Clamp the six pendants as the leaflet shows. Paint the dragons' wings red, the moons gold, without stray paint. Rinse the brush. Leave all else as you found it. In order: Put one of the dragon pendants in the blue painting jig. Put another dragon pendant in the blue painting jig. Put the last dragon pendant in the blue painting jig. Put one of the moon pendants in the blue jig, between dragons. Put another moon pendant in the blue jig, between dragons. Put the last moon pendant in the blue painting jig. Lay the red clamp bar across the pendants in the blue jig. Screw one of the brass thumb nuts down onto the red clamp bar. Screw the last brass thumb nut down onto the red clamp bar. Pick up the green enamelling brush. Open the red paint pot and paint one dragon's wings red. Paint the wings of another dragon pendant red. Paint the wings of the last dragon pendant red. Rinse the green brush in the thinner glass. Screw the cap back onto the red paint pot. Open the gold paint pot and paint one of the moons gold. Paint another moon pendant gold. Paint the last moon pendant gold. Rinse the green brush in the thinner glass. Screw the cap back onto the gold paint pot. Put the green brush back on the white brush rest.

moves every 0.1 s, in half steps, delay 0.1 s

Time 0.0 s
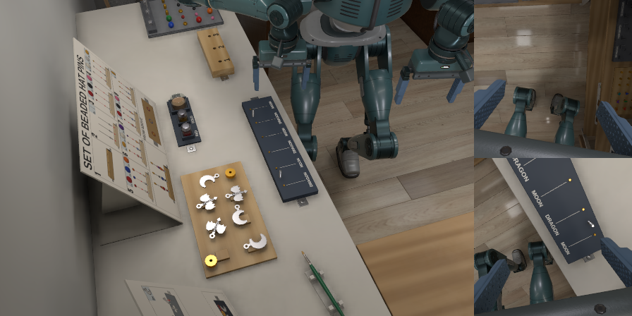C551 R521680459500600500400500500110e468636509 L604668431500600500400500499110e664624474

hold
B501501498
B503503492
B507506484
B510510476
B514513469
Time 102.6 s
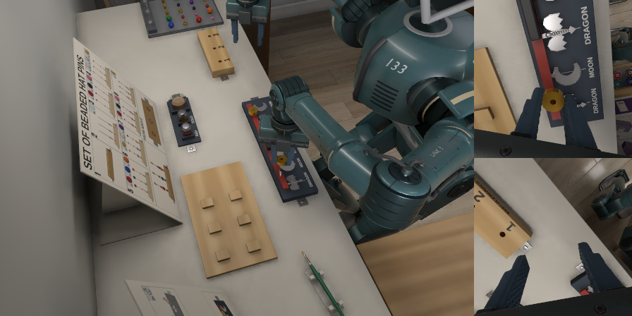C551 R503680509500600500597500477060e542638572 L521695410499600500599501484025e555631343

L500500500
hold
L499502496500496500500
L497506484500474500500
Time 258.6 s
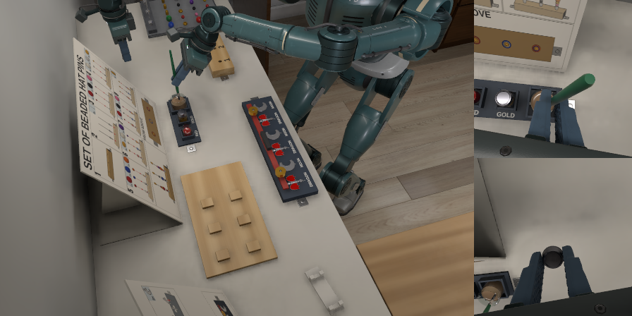C551 R415683502500600501464500593024e459635561 L451686474442581490483500599007e549640445

L504496489
L511494497
L510486503
L505482504
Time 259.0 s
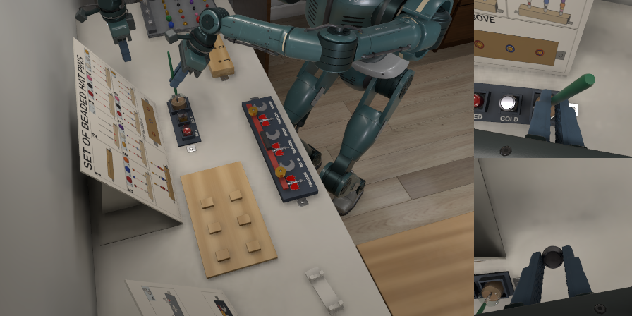C551 R415683502500600500464500593024e459635561 L451686472442581490483500599007e550639444

L502480501
L500482500
L498488499
hold
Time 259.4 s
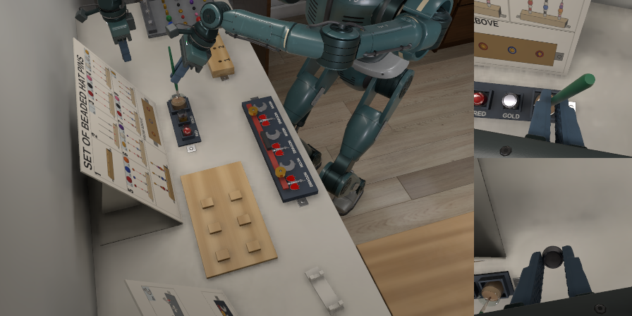C551 R415683502500600500464500593024e459635561 L452682472442581490483500599007e550638444

L500500500
hold
L500496500
L500476500
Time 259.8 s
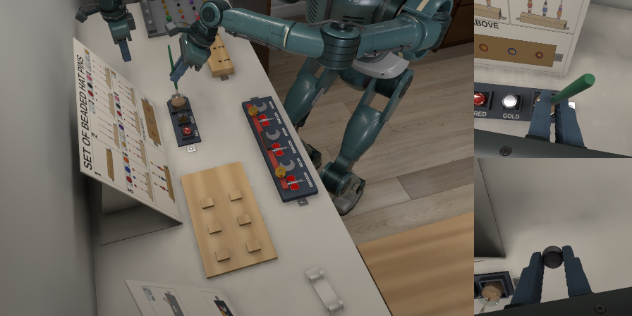C551 R415683502500600500464500593024e459635561 L452681472442581490483500599007e550637444

L503454497
L513444485
R504500495 L525448468
R528504463500494500500 L542470446
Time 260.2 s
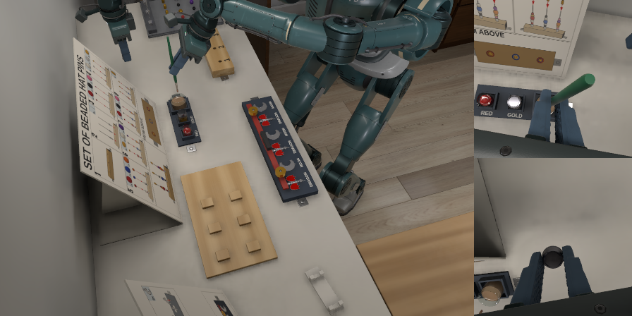C551 R415683502500600500464500593024e459635561 L453673471442581490483500599007e552634444

R557506430500488500500 L556490429
R571506413500484500500 L564502417
R571506413498486499500 L564502417
R571508413498486499500 L563502419
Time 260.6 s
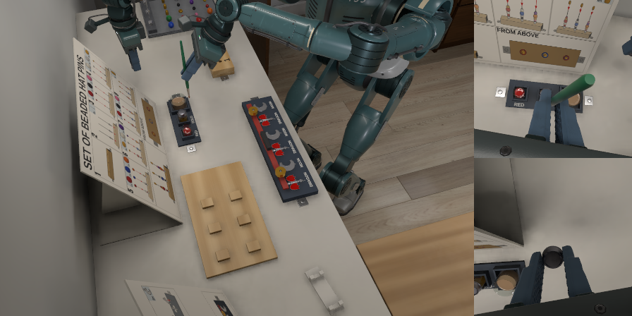C551 R424684490500600501457499590024e459635555 L464669457442581490483500599007e563631430

R571508413500486500500 L565504420
R571508413500484500500e519492433 L565504420
R569508413500484500500 L563502419
R569506413500486500500 L563502419
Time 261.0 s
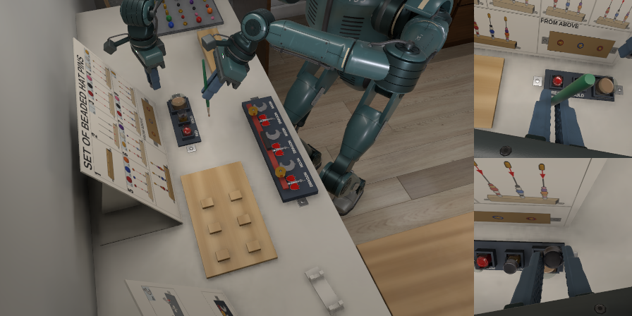C551 R439686471500600500448500585024e462635542 L477670440442581490483500599007e578633418

R570508415500486500500 L563502419
R567514418498486499500 L563502419
R559522424498488499500 L559502424
R538542451499492502500 L538502453
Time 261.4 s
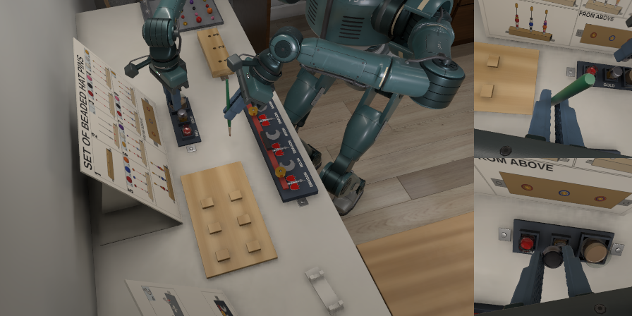C551 R454688453500600500439500579024e469636526 L491670423442581490483500599007e595636410

R517556478499496502500 L514500483
R503540497498498499500
R500514500
R500500500
